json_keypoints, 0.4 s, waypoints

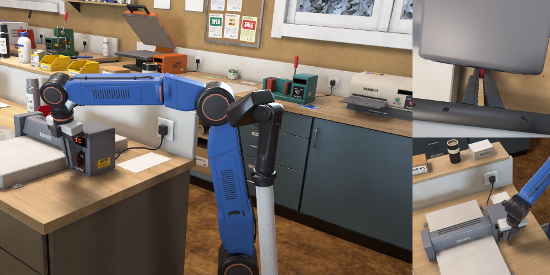R 810 195 50, 10 -23 -97, -100 0 -10, 10. Camera -279 1011 585, 53 -79 -30, -82 -57 7
{"arm": {"points": [798.6, 222.5, 166.2, 825.0, 195.3, 51.4, 795.2, 195.4, 48.5]}}

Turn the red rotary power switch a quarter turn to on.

{"arm": {"points": [764.2, 222.3, 156.4, 818.5, 195.2, 52.4, 800.1, 195.3, 44.7]}}
